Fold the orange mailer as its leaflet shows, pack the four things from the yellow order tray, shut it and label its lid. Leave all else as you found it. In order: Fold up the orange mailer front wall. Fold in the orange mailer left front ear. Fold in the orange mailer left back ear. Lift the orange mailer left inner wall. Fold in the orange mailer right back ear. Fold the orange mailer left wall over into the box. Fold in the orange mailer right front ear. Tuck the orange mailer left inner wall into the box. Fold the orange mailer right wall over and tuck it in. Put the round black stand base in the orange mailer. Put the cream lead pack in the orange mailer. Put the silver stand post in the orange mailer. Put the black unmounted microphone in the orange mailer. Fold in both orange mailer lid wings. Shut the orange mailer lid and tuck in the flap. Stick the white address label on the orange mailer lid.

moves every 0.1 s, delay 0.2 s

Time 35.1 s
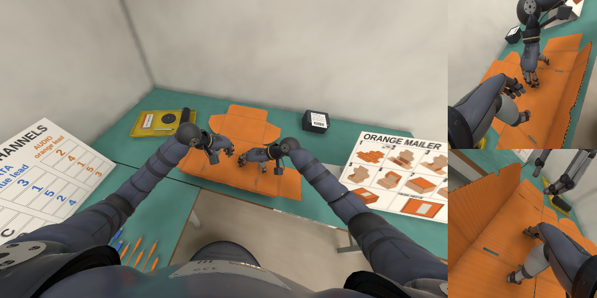C551 R532651342498600502406498534096t516490623i521604625m505607625r488607622l472604602e597610268 L494623336506600505419508442041t513480624i521424625m504424625r488424622l472422609e410615278 E505552

L453501481507502490500e447484444
L454501481507502490500e450476442
L454500481506501490500e455467442
L466500486504501493500
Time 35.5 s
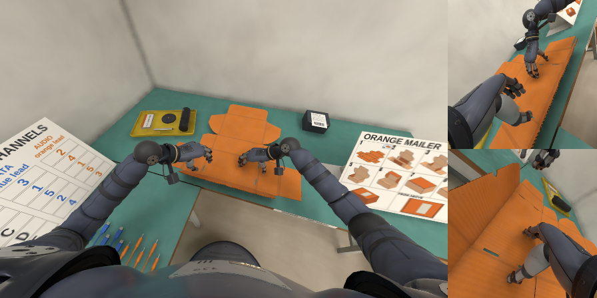C551 R532651342498600502406497534096t515490623i521604625m504607625r488607622l472604602e597610268 L473623328522596516421527446043t515482625i521424625m504424625r488424622l472421609e387608253 E505552

Rm501493502 L485500495
L498501501500500500500
Rm501492502
hold
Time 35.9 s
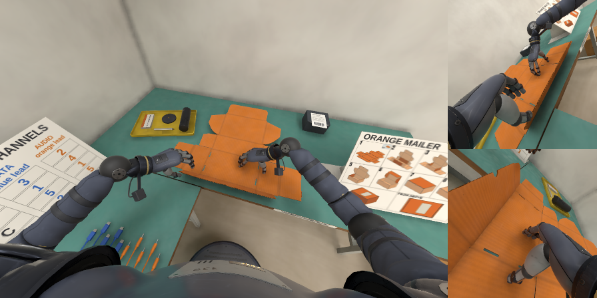C551 R533651342498600502406497534096t515490623i521604625m504607625r488607622l472604602e597610268 L462622323530593520423536448043t515482625i521424625m504424625r488424622l472422609e379601242 E505552

hold
Rm501492501 L500501501
hold
hold
